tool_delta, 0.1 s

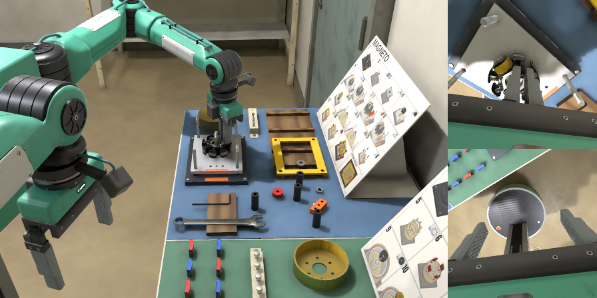R -202 446 427, 0 100 0, -31 0 -95, 110. L -11 666 1026, 0 100 0, 49 0 -87, 7. Base. Camera 731, -1 57 82, 100 2 0

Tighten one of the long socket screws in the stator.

R500500500500500500500 L499502500500500559493 B500500500
